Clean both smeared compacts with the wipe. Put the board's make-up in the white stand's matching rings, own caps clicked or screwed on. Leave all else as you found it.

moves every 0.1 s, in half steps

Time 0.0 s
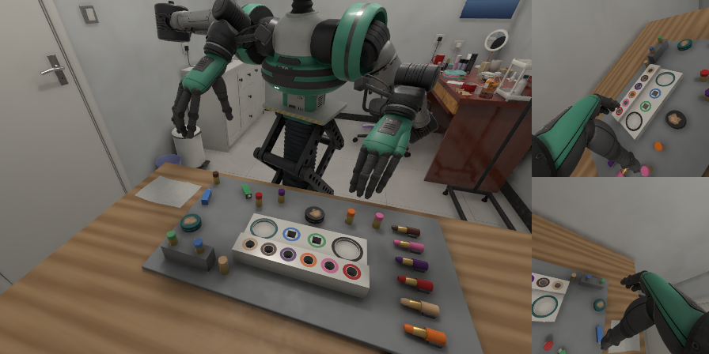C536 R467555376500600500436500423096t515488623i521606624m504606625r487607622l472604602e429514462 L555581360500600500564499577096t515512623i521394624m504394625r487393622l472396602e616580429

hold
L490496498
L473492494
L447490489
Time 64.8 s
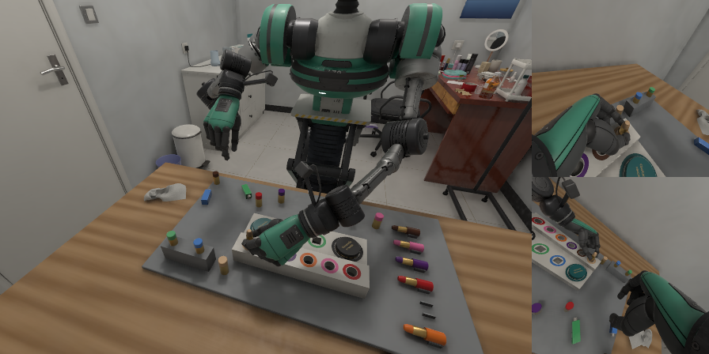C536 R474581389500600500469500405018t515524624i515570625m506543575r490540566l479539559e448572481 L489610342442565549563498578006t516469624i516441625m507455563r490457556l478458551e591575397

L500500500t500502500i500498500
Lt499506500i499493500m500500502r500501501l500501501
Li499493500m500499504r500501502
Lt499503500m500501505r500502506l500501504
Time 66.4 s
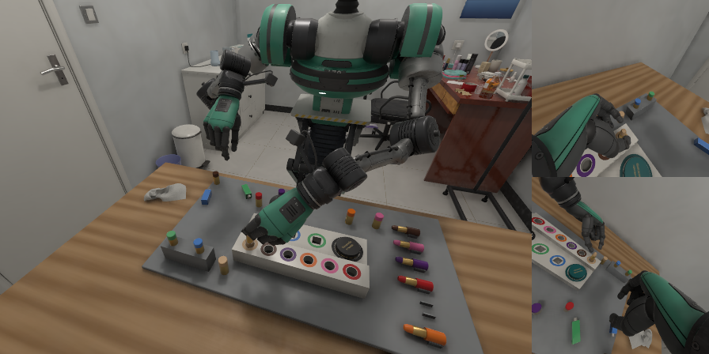C536 R474581389500600500469500405018t515524624i515570625m506543575r490540566l479539559e448572481 L491596342452577541559495580015t515474624i515432625m506457574r490459566l478461559e596573394

L552460516482494465500
L568482519482494465500
L582502520482494465500
L592514522482496465500
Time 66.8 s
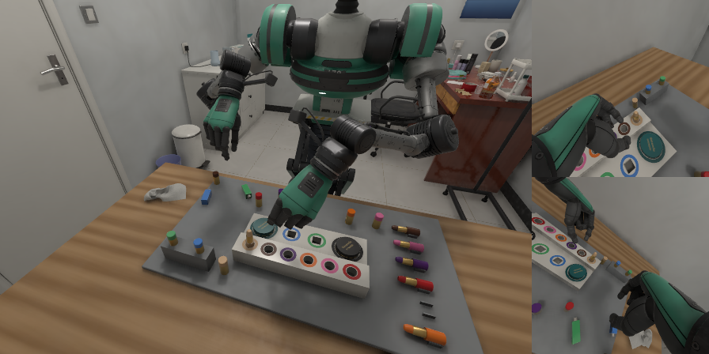C536 R474581389500600500469500405018t515524624i515570625m506543575r490540566l479539559e448572481 L506594345470591527554493584015t515474624i515432625m506457574r490459566l478461559e605572391

L596520524481496464500
L598522525482496462500e568496501
L598522525484494464500
L598522525484494464500
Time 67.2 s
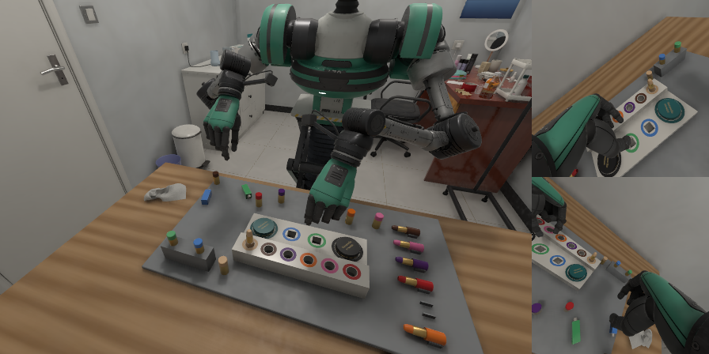C536 R474581389500600500469500405018t515524624i515570625m506543575r490540566l479539559e448572481 L526598349492599514548492587015t515474624i515432625m506457574r490459566l478461559e619572392

L599524524484494464500
L599522524482496462500
L598524525482496462500
L598524525482494462500
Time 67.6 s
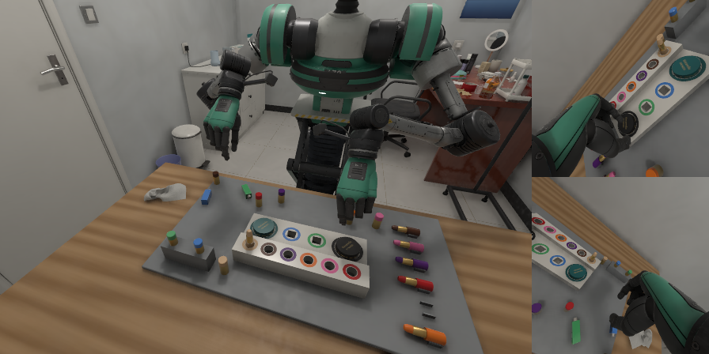C536 R474581389500600500469500405018t515524624i515570625m506543575r490540566l479539559e448572481 L547602353516599500542493590015t515474624i515432625m506457574r490459566l478461559e630571394

L598526522484494464500
L598526522484494464500
L598526522482494462500e550482514
L599526524482494462500
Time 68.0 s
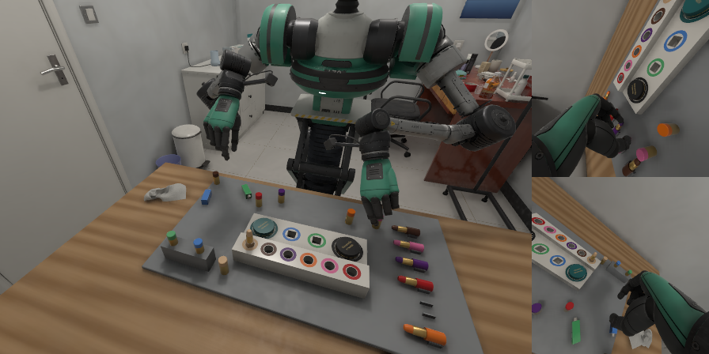C536 R474581389500600500469500405018t515524624i515570625m506543575r490540566l479539559e448572481 L567607357539591489536495593015t515474624i515432625m506457574r490459566l478461559e641569397

L595524522484494464500
L589524522483494466500
L574520517486494472500
L555514513490496480500
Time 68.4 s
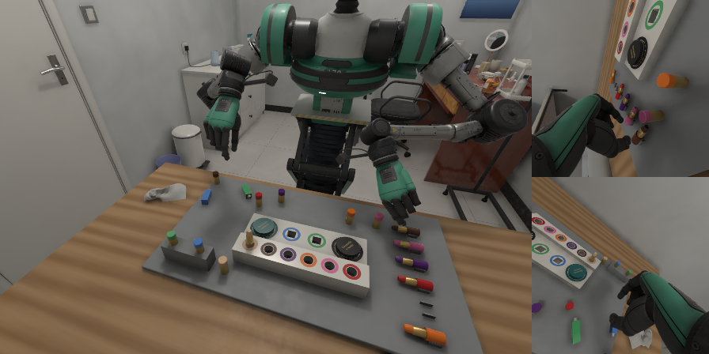C536 R474581389500600500469500405018t515524624i515570625m506543575r490540566l479539559e448572481 L583611360556581482532499595015t515474624i515432625m506457574r490459566l478461559e650566401

L534508508495498486500
hold
hold
L500500500
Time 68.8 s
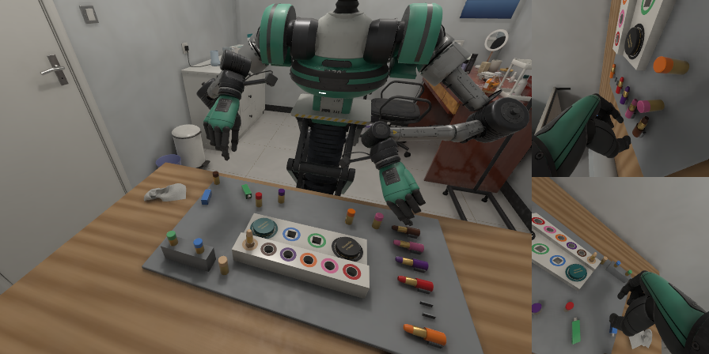C536 R474581389500600500469500405018t515524624i515570625m506543575r490540566l479539559e448572481 L588611361561577481532499595015t515474624i515432625m506457574r490459566l478461559e651566402

hold
hold
hold
hold
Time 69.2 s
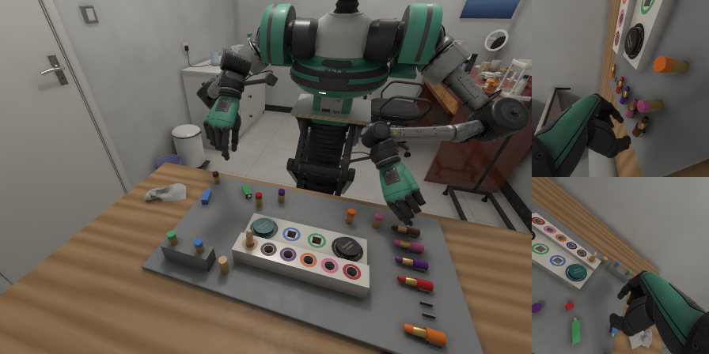C536 R474581389500600500469500405018t515524624i515570625m506543575r490540566l479539559e448572481 L588612361561577481532499595015t515474624i515432625m506457574r490459566l478461559e651566402

L499500499
hold
L500500500
hold
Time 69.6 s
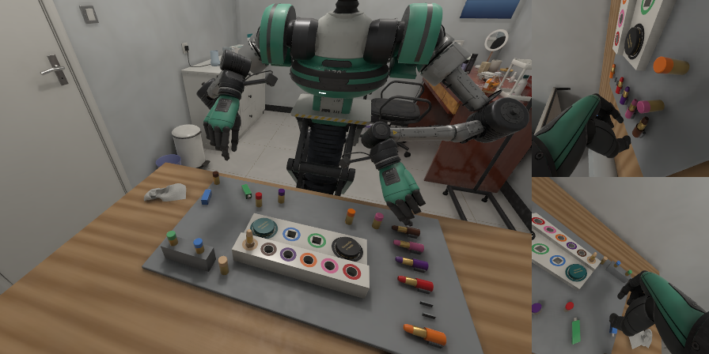C536 R474581389500600500469500405018t515524624i515570625m506543575r490540566l479539559e448572481 L588612360561577481532499595015t515474624i515432625m506457574r490459566l478461559e651566402

hold
L499516501
L496532501
L494544503
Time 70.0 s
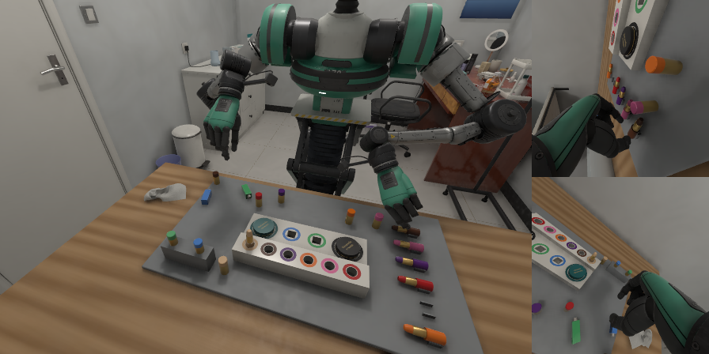C536 R474581389500600500469500405018t515524624i515570625m506543575r490540566l479539559e448572481 L587616361561577481531499595015t515474624i515432625m506457574r490459566l478461559e651567403

L496542501t500498500i499502500
L499536501t500496500i500504500
L500528500t500496500i500504500
L500516500t500496500i500505500
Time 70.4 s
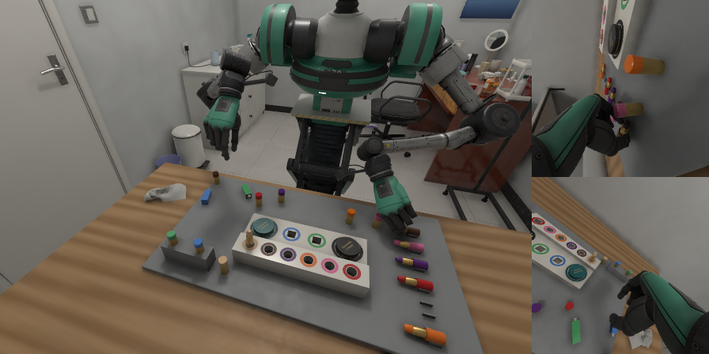C536 R474581389500600500469500405018t515524624i515570625m506543575r490540566l479539559e448572481 L587623361561577481531499595009t515471624i515436625m506457574r490459566l478461559e649569404

Lt500496500i500505500
Li500505500
Lt500496500i501505500
Lt500496500
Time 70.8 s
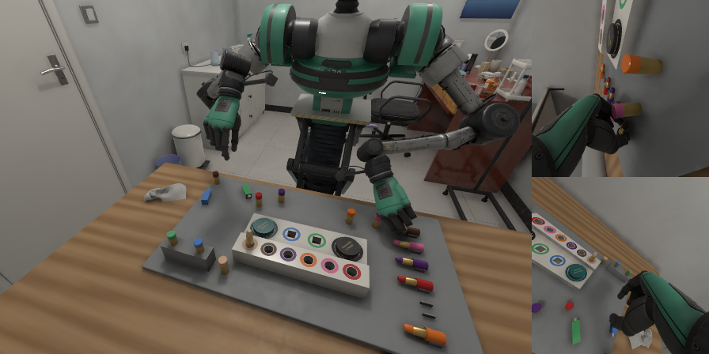C536 R474581389500600500469500405018t515524624i515570625m506543575r490540566l479539559e448572481 L587623361561577481532499595004t515468624i516440626m506456574r490459566l478461559e649570404

Lt500497499i500504499m500500499
Lt501493498i501508497m500500497r500500498l501499498
Lt501489496i502511495r500500497
Li502510496m500500497l501499497
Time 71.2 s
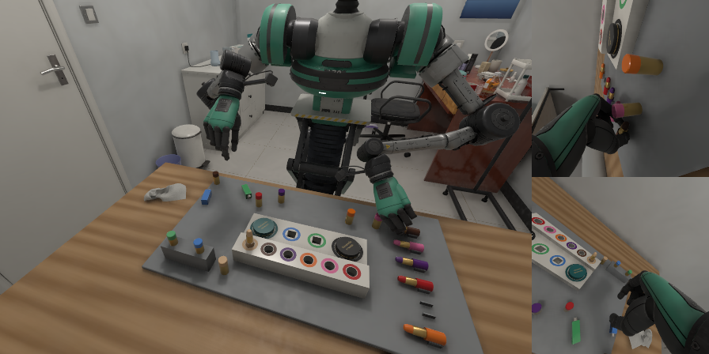C536 R474581389500600500469500405018t515524624i515570625m506543575r490540566l479539559e448572481 L587623361561577481532499595003t515467624i516442625m506456572r490459564l479460558e649570404

Lt501488497i502511497m500500497r500500497
Lm500500497r500500497l501500498
L500488500t501489497m500500497l500500498
L500470500501502504500m500500497r500500497l500500498e509484492
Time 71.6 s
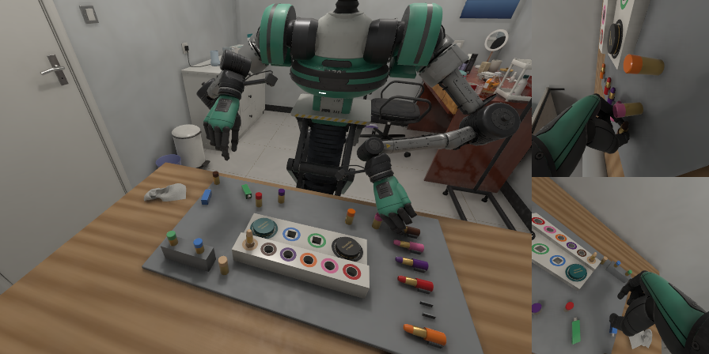C536 R474581389500600500469500405018t515524624i515570625m506543575r490540566l479539559e448572481 L587622361561577481532499595003t515467624i516442626m506456568r490460561l479460555e649569404

L499448499505502512500e522470491
L495428497510504520500m500500497r500499497l500499498
L486418494515506529500
L475418490518506532500m500500497r500499498l500499498
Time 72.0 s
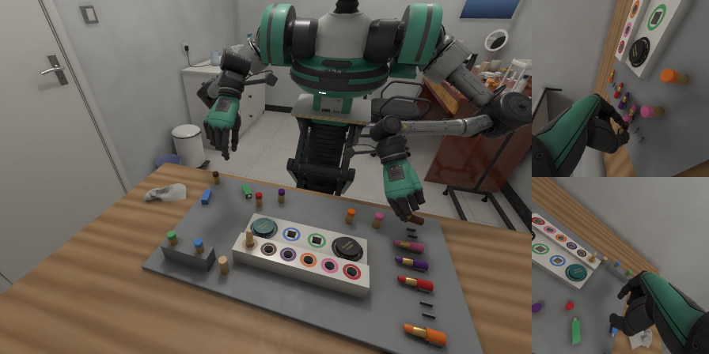C536 R474581389500600500469500405018t515524624i515570625m506543575r490540566l479539559e448572481 L584608360548587485535497594003t515467624i516442626m506456565r490459558l478459553e655562403

L464426487519506534500
L453434483519506536500m500499498r500499498l500499498
L442446480519506536500
L435454478519506536500
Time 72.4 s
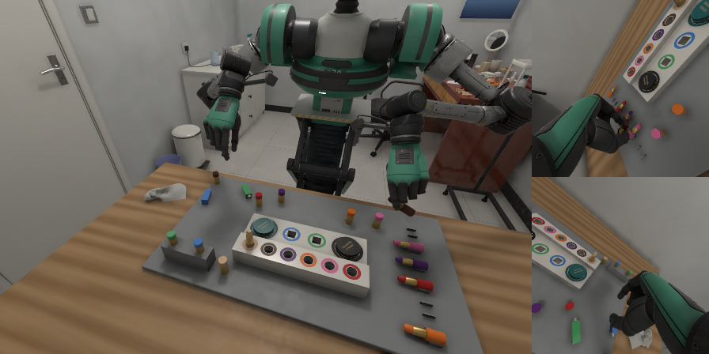C536 R474581389500600500469500405018t515524624i515570625m506543575r490540566l479539559e448572481 L574596357525597496540493591003t515467624i516442626m506455563r490458556l478458551e656558401

L428464476519508536500
L422472473519506536500
L414480473518506535500
L408486472518506535500e449520476
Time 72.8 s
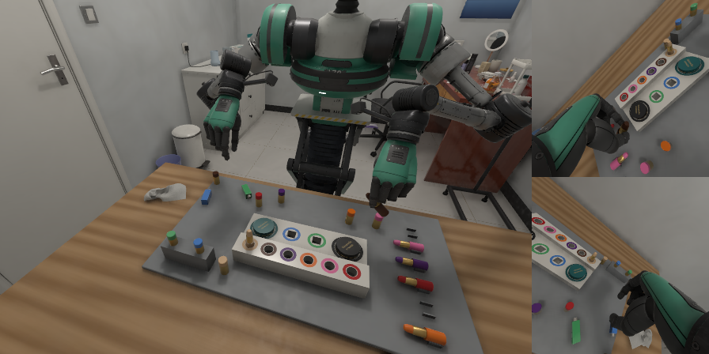C536 R474581389500600500469500405018t515524624i515570625m506543575r490540566l479539559e448572481 L556591353501600509547491588003t515467624i516442626m506455563r490458556l478458551e648562397

L403490469516506536500
L400496469518506538500
L397502469518508538500
L397506469518506535500
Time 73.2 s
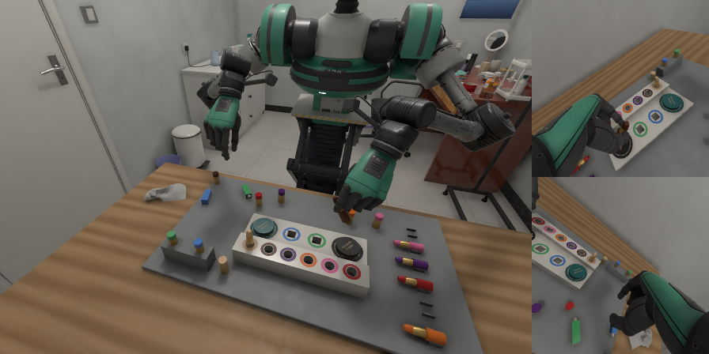C536 R474581389500600500469500405018t515524624i515570625m506543575r490540566l479539559e448572481 L535590347478595523553492584003t515467624i516442626m506455563r490458556l478458551e636566392

L398510467518506535500
L401512468516506536500
L405518469518506538500
L410524471516506536500t502489496r499499500
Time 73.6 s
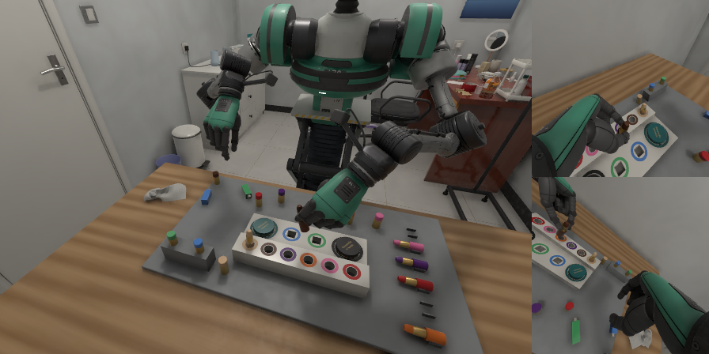C536 R474581389500600500469500405018t515524624i515570625m506543575r490540566l479539559e448572481 L515592342457583537559495581003t515467624i516442626m506455563r490458556l478458551e620571391

L418532474518506535500
L429540478517504534500
L448546484514504531500
L472548490509502522500
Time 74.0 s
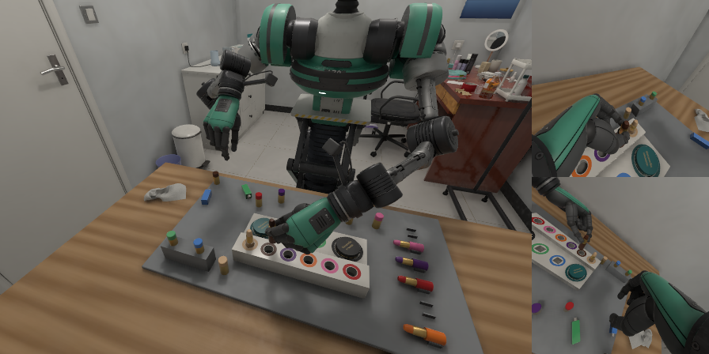C536 R474581389500600500469500405018t515524624i515570625m506543575r490540566l479539559e448572481 L501599338442567547563499578003t516467624i516442626m506455563r490457556l478458551e606573392

L490536495505500512500
L499518499
hold
hold
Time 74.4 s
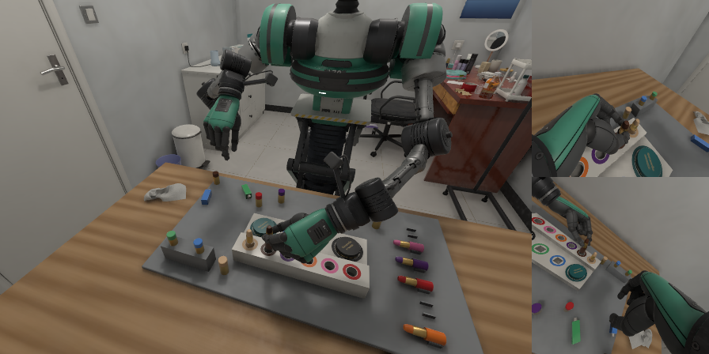C536 R474581389500600500469500405018t515524624i515570625m506543575r490540566l479539559e448572481 L500602338440564548563500578003t516467624i516442626m506455563r490457556l478458551e604575394

hold
hold
L499508501496500501500
L499514501494500503500
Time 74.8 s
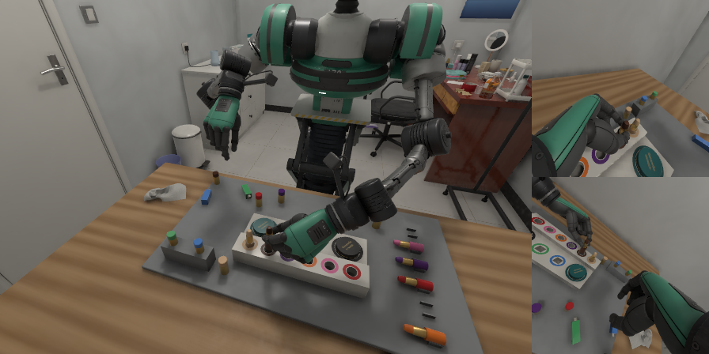C536 R474581389500600500469500405018t515524624i515570625m506543575r490540566l479539559e448572481 L500603338440565547563501578003t516467624i516442626m506455563r490457556l478458551e604575394

L499520501
L500522500
L501526501
L501526501
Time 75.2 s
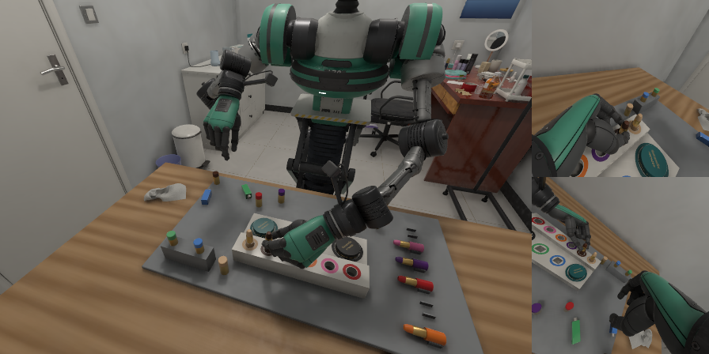C536 R474581389500600500469500405018t515524624i515570625m506543575r490540566l479539559e448572481 L500608338440565547563502578003t516467624i516442626m506455563r490457556l478458551e603576395

L500516500
hold
L500500500499500499500
hold
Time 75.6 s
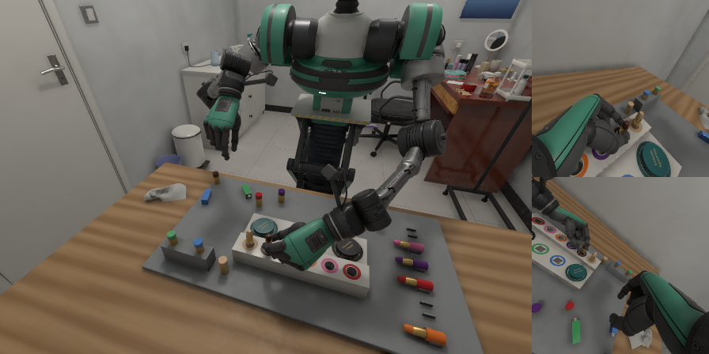C536 R474581389500600500469500405018t515524624i515570625m506543575r490540566l479539559e448572481 L500609338440565546563502578003t516467624i516442626m506455563r490457556l478458551e602577396

hold
L500502500t500494499i500506498
Lt499500500i500501500
Lt500501500i500499500
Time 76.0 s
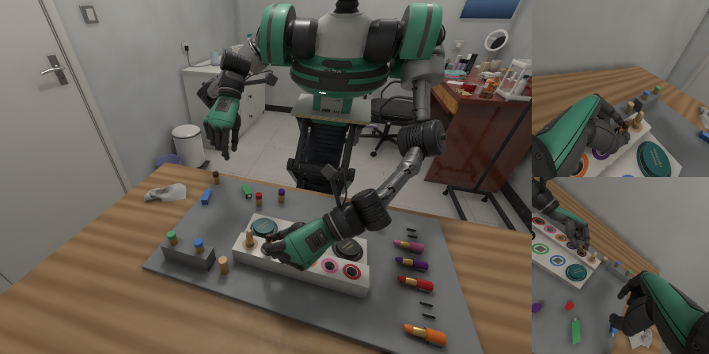C536 R474581389500600500469500405018t515524624i515570625m506543575r490540566l479539559e448572481 L500609338440565546563502578005t516468624i516441626m506455563r490457556l478458551e602577395

Lt500501500i500498500
Lt500502500i500498500
Lt500503500i500497500
Lt499507500i499492500m500502503r500502503l500501503
